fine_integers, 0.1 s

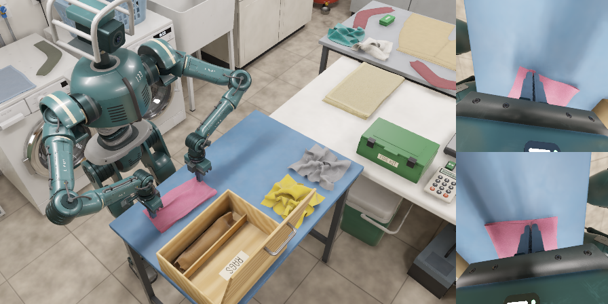R 289 -128 815, 0 0 -100, -100 3 0, 3. L 304 120 816, 0 -1 -100, 100 -1 0, 2. Base. Camera 1142 -591 2084, -48 51 -72, 75 66 -4
28920,-12814,81513,-21849,22568,80,262,30371,12032,81649,22265,22075,-58,160,0,0,0

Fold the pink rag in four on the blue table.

28815,-12811,81379,-21857,22571,68,1262,30329,12058,81550,22275,22072,-68,1260,0,-12,0
